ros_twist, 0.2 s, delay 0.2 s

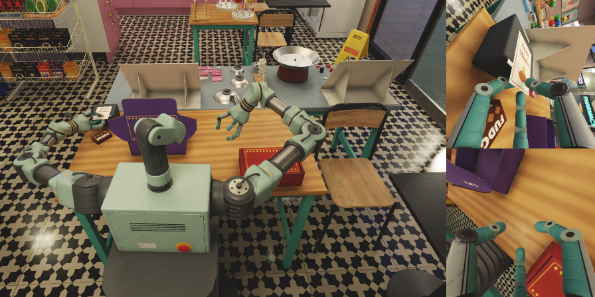R 514 -176 165, 0 53 -85, -1 -85 -53, 57, tips 0 -37 146, 32 18 147, -32 18 147. L 699 468 76, 84 -42 -34, 39 4 92, 20, tips 0 18 147, 15 -9 147, -15 -9 147. Base. Camera -505 -173 985, 74 1 -67, 2 -100 1

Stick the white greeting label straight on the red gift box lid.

right_twist: {linear: {x: 0.000, y: 0.000, z: 0.000}, angular: {x: 0.00, y: 0.00, z: 0.00}}
right_gripper: {position: 0.057}
right_thumb: {thumb_x: 0.000, thumb_y: 0.000, thumb_z: 0.000}
right_index: {index_x: 0.000, index_y: 0.000, index_z: 0.000}
right_middle: {middle_x: 0.000, middle_y: 0.000, middle_z: 0.000}
left_twist: {linear: {x: 0.004, y: 0.002, z: -0.003}, angular: {x: 0.00, y: 0.00, z: 0.00}}
left_gripper: {position: 0.019}
left_thumb: {thumb_x: 0.000, thumb_y: 0.000, thumb_z: 0.000}
left_index: {index_x: 0.000, index_y: 0.000, index_z: 0.000}
left_middle: {middle_x: 0.000, middle_y: 0.000, middle_z: 0.000}
cmd_vel: {linear: {x: 0.000, y: 0.000}, angular: {z: 0.00}}
